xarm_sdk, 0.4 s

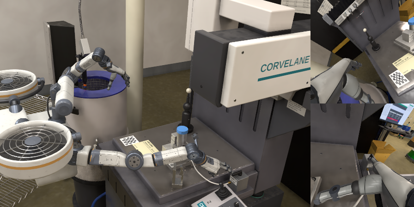R 664 -409 39, 20 31 -93, 86 -52 2, 96, tips 92 -24 86, 27 143 97, 5 153 102, -10 43 56, -22 41 51. L 432 169 302, 0 0 -100, -100 0 0, 96, tips 15 12 123, 21 -106 124, 4 -106 125, -13 -107 122, -28 -104 102. Camera -275 -1460 1118, 45 77 -46, 87 -49 4
right.set_servo_cartesian([664.3, -408.9, 38.7, 179.0, -21.5, 59.2])
right.set_gripper_position(850)
right.move_thumb(91.9, -24.0, 85.8)
right.move_index(26.6, 143.1, 96.6)
right.move_middle(4.6, 153.5, 101.6)
right.move_ring(-10.2, 43.4, 56.0)
right.move_little(-21.9, 41.5, 51.2)
left.set_servo_cartesian([431.6, 169.4, 302.1, 180.0, 0.0, -90.0])
left.set_gripper_position(850)
left.move_thumb(15.1, 12.0, 123.1)
left.move_index(21.1, -105.7, 124.2)
left.move_middle(4.0, -106.2, 125.3)
left.move_ring(-12.5, -106.9, 121.5)
left.move_little(-28.1, -104.4, 102.2)

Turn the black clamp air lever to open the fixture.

right.set_servo_cartesian([671.4, -425.6, 35.6, 176.8, -21.9, 53.2])
right.move_thumb(91.1, -25.0, 86.2)
right.move_index(27.1, 142.9, 97.2)
right.move_middle(1.0, 154.7, 100.6)
right.move_ring(-10.3, 43.2, 56.2)
right.move_little(-21.2, 40.6, 52.0)
left.set_servo_cartesian([431.4, 169.6, 302.0, 180.0, -0.1, -90.0])
